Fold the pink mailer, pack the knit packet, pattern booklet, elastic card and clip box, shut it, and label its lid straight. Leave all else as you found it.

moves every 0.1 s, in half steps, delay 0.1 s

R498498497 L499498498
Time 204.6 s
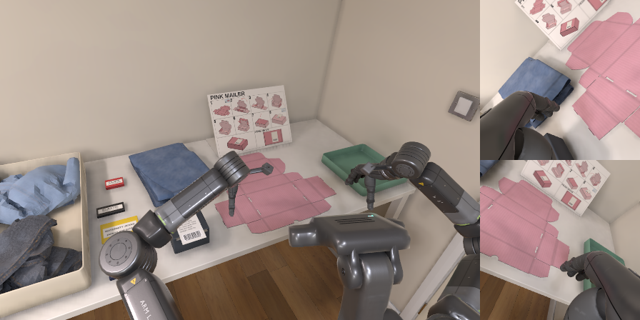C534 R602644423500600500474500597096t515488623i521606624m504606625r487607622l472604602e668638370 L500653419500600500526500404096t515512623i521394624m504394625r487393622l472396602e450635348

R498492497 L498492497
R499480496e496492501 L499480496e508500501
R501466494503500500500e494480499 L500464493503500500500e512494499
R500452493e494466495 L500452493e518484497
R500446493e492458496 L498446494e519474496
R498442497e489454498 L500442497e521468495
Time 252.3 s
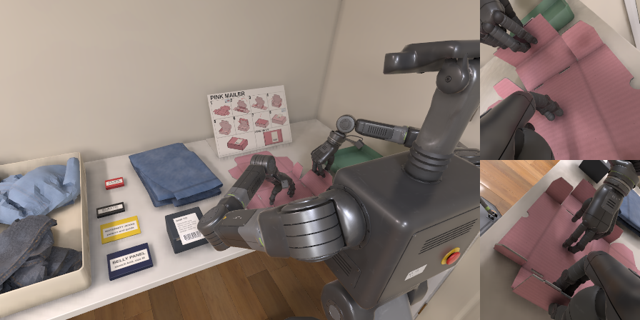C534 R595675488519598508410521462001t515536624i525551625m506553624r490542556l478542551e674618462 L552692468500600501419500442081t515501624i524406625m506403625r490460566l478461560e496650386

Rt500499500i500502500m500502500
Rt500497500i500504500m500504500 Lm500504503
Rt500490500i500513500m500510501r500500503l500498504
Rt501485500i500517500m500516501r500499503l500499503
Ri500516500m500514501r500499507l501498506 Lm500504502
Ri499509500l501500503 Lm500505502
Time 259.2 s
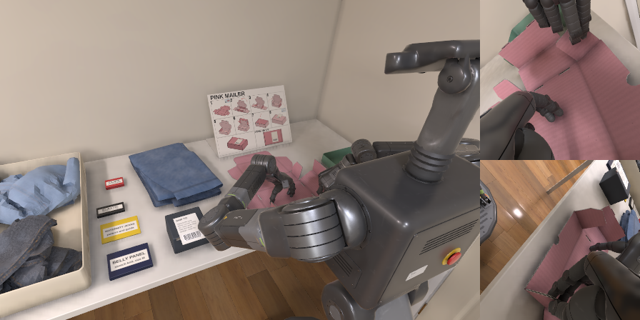C534 R594680463507594533410521461000t516540625i523553626m506554625r490542556l478542551e687620453 L552692468500600502419501442080t515501624i524406625m505406626r490460566l478461560e496650387

R476496546483504493500t500521492r499501500 L492524489492502506500
R476502546484504492500 Lm502510501
R476508546485504493500 Lm503510501
R480514544483504493500 L493524490
R481520543483504493500
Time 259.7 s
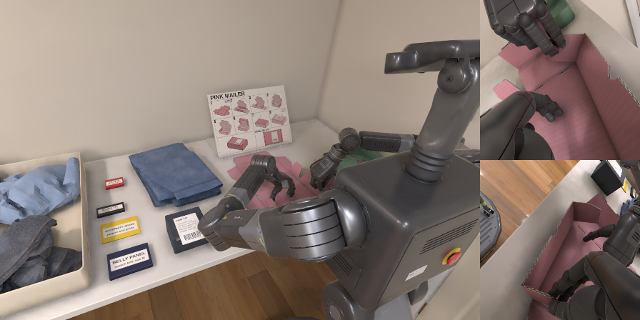C534 R589679473514597519410521461000t515540625i523552626m506553625r490543556l478542551e677621459 L552692468500600502419501442080t515501624i524406625m505405626r490460566l478461560e496650386

R483524539484504492500e455506520
R483528534484504492500
R485532530484504492500t501522491i498489495m500493497
R494516509496502498500
R509490481512498504500
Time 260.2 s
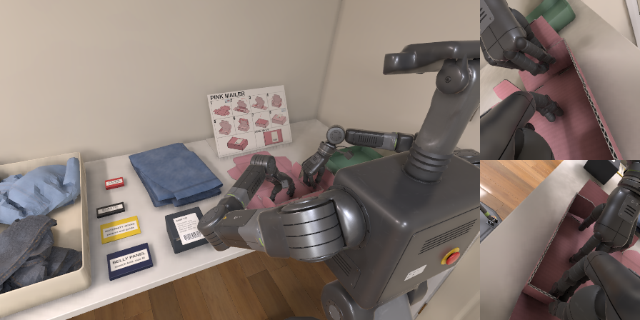C534 R586684481521598504410521461000t514539625i523551626m506553625r490543556l478542551e666623463 L552692468500600502419501442080t515501624i524406625m506406625r490460566l478461560e496650387

R520472456524494510500 Lm502509501
R527470444527492510500
R519480455520494508500
R510492473
hold
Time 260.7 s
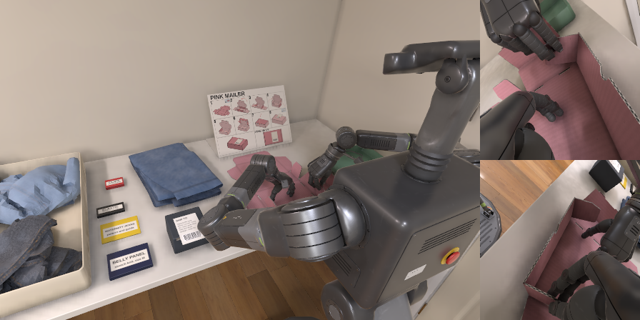C534 R589680474514597519410521461000t514540625i525552626m506553624r490543556l478542551e677620459 L552692468500600502419501442080t515501624i524406625m507406625r490460566l478461560e496650387

R499498498500500500500
hold
Lt499499500m501508501
Rm499495498
hold
R499498496 Lm501508502
hold
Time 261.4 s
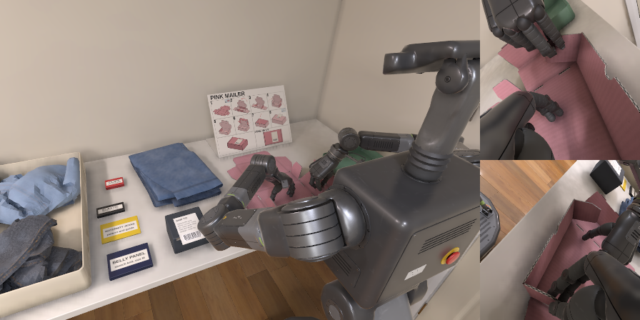C534 R590679473513597521410521461000t514540625i525552626m506553624r490543556l478542551e678620459 L552692468500600502419501442080t515501624i524406625m507406625r490460566l478461560e496650387

hold
hold
Rt502515495i497492497m500497499
Rt500504499i499498500m500499500
Rt500499500i500501500m500501500
Rt500499500i501501500m500501500 Lm501508502
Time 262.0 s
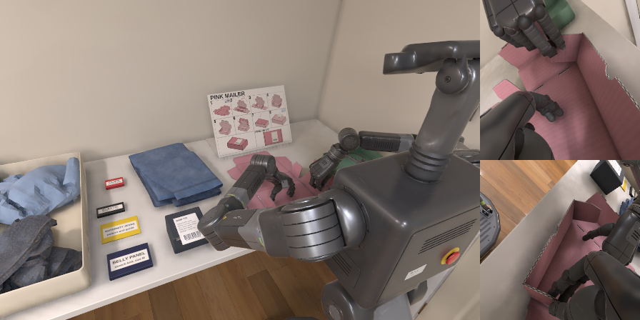C534 R590679473513597521410521461000t514538625i524553626m506553624r490543556l478542551e678620459 L552692468500600502419501442080t515501624i524406625m507406625r490460566l478461560e496650387

Rt500499500i500502500m500502500
Rt500498499i500503499m500503500
Rt500494499i500508499m500507500r500499502l500499501
Rt501489499i500512499m500513500r501497503l501497503 Lm500507502
Rt501486500i500516500m500517501r500498506l500499504 Lt501500500
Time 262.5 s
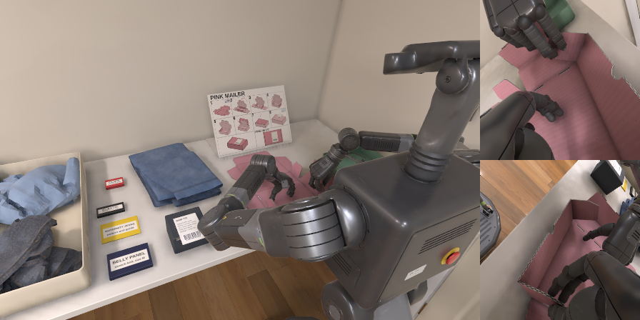C534 R590679473514597520410521461010t514534625i525558625m506559624r490542557l478541551e678620459 L552692468500600502419501442080t515501624i524406625m507406625r490460566l478461560e496650387

Ri499512500m501512501r500499504l500499503
Rt500494500m501505501r500500503l501499506 Lm501507502
Ri499502500r500500502
Rr500500502
Rr500500502
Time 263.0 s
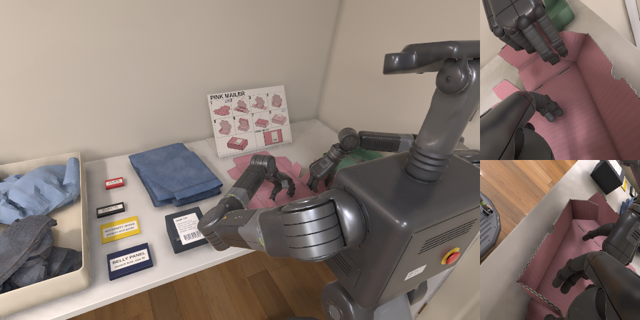C534 R590679473514597520410521461036t515522625i524573625m507572626r490540563l479539559e678620459 L552692468500600502419501442080t515501624i524406625m506406625r490460566l478461560e496650387

Rr500500502
Rr500500502
R499486498r500500502
R500450500 Lm501506502
R495420511498500501500
R482426540494500502500
R469452571488502504500e459484524
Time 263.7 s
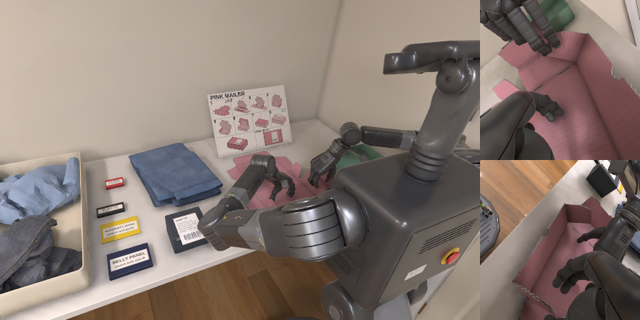C534 R590671473513597520410520461036t515521625i524572625m507572626r490540566l479539559e678617459 L552692468500600502419501442080t515501624i524406625m506406625r490460566l478461560e496650386

R461476597485502506500e439496528
R457490609486502508500e428502529
R457508609487502506500e416508527
R455520606
R455534603498500501500
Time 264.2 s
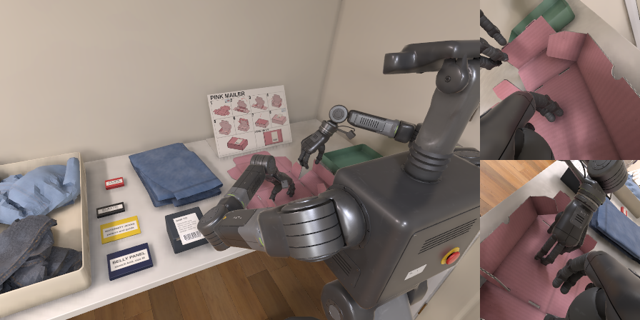C534 R581666494509599509409512460036t515521625i524572625m507572626r490540566l479539559e664616466 L552692468500600502419501442080t515501624i524406625m506406625r490460566l478461560e496650386

R459546588500500500500 Lm501506502
R475552555
R491554521
R499554506 Lt499500500m501506502
R501548502
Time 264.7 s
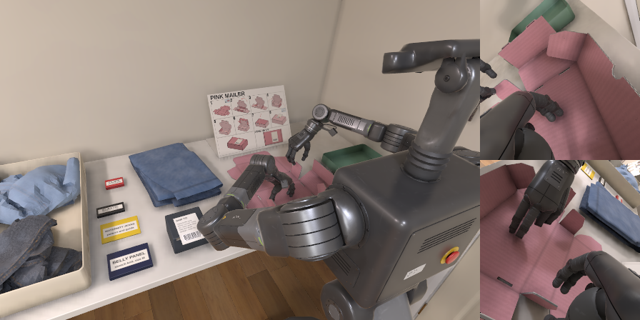C534 R573676511508599507409510460036t515521625i524572625m507572626r490540566l479539559e644620468 L552692468500600502418501442080t516501624i524406625m507406625r490460566l478461560e496650386

R498528501 L495524489
hold
hold
hold
R499498498t500504500i500497500m500495500
R497498500t500506500i500496500m500494500
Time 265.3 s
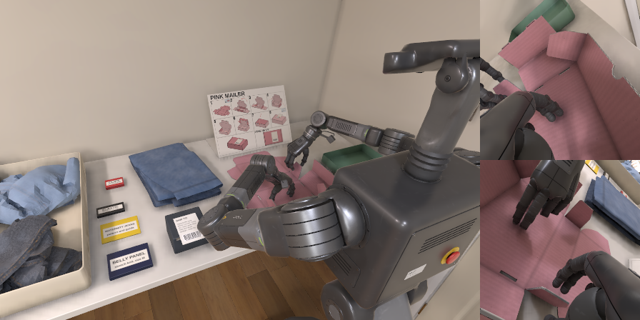C534 R573683512508599507409511460036t515521625i524572625m507572626r490540566l479539559e642623467 L552692468500600502419501442080t515501624i524406625m507406625r490460566l478461560e496650386

R496498498i500495500m500494500
R494498499t500505500i500496500m500494500
R493498497t500505500i500496500m500494500
Ri500496500m500494500
R496498498t500504500i500495500m500494500
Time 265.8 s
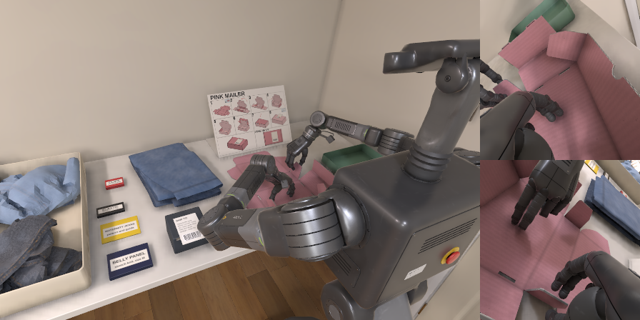C534 R572683512508599507409511460021t515529625i523566625m507563626r490540566l479539559e642623467 L552692468500600502419501442080t515501624i524406625m507406625r490460566l478461560e496650386

R494498499t500505500i500495500m500494500
R493498497t500505500i500495500m500494500 Lm500505502
Rt500505500i500495500m500494500
R496498498t500505500i500495500m500495499 Lt500500501
R495496496501500502500t500505500i500495500
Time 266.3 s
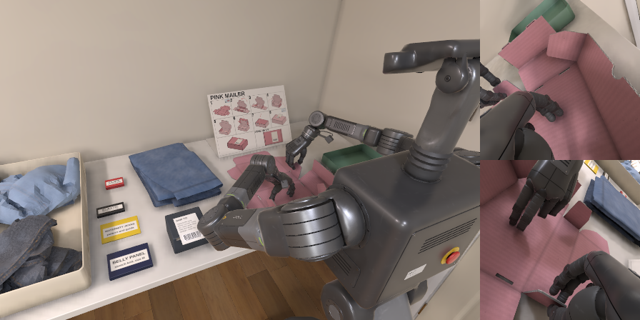C534 R571683511508599507409511460006t515535625i524559625m507554626r490540566l479539559e641623467 L552692468500600502419501442080t515501624i524406625m506406625r490460566l478461560e496650386

R502490486507496503500t500500499i500495500m500499499
R510484473513494505500t500500499i500495500e562496498 Lt501500500
R518480463517494507500t501508498i500498499m499496498 Lt500498500i500502500m500504500r500500499l500500499
R520482459519498509500t502516496i499496498m499493497r500500498l500501498 Lt500492501i500505501m500506500r500500497l501500498
R520488459519498509500t502523492i498494496m499490495r500500497l500500497 Lt501484501i500508501m500509500l501500497
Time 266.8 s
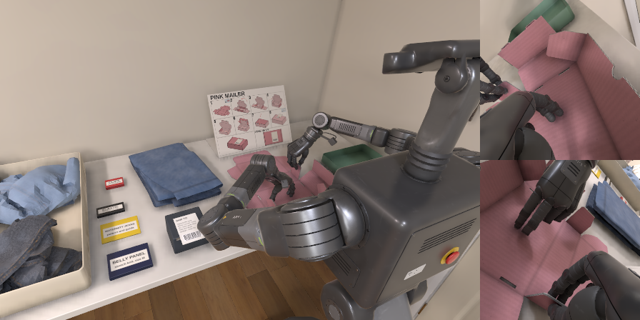C534 R572680508505599515410511458001t515536624i524552626m507552625r490540566l479539559e650622467 L552692468500600501418501442079t515501625i524406625m506406625r490460566l478461560e496650387

R519494457519498509500i498492496m499489494 Lt501486501i500507501m500508501r500500497
R518500456517498507500t503521492r500500497l501500497 Lt501488500i500506500r500500497l501500497
R519504455517498507500r500500497 Lt501492500m500505500r500500497
R519510455517498507500l501501498 Lt501496500i499502500m500502500r500500497l501499498
R517516458515498507500t504521492r500500497l500500498 Lt501498500i499501501m499501501r500500497l500500498
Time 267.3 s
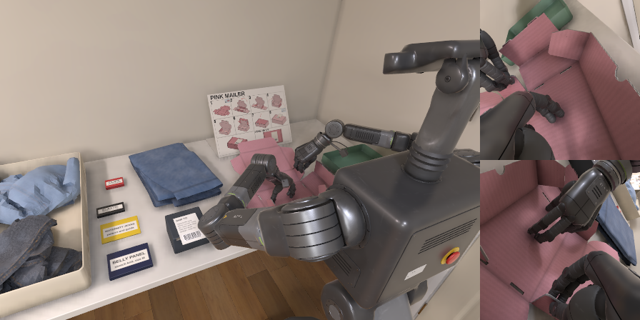C534 R576679499497595531409511459000t514539625i524553624m507552625r490540562l479539555e666623463 L552692467499600500418499443071t515494625i525409625m507409625r490460562l479461556e497649387

R511514470510498503500 Lt501500500i499500501m499500501l500499498
Rt505521492m499490496r500501497l500500498 Lt500502500i499499500m499500501r499499499
Lt501503500m500499501l500499500
Lt501504500r500499502l500500502
Rt506522491r499501499l500501499 Lt501505500i499499500r500500503
